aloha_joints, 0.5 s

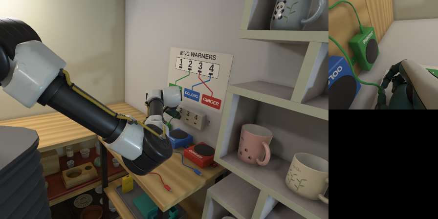R joints 12 49 94 39 -47 -48, 552 -539 122, 43 -57 -70, 79 62 -2, 4, tips 18 32 107, 19 57 109, 7 46 63, -10 44 56, -22 42 51. Torso joints 297. Base. Camera -296 -460 472, 94 -2 -35, 1 -100 8
[0.211, 0.858, 1.648, 0.687, -0.814, -0.839, 0.04, 0.018, 0.032, 0.107, 0.019, 0.057, 0.109, 0.007, 0.046, 0.063, -0.010, 0.044, 0.056, -0.022, 0.042, 0.051, 0.297, 0.000, 0.000, 0.000]

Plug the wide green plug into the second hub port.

[0.270, 0.834, 1.606, 0.681, -0.874, -0.873, 0.00, 0.017, 0.037, 0.103, 0.021, 0.047, 0.103, 0.007, 0.046, 0.063, -0.010, 0.044, 0.055, -0.021, 0.041, 0.051, 0.297, 0.000, 0.000, 0.000]
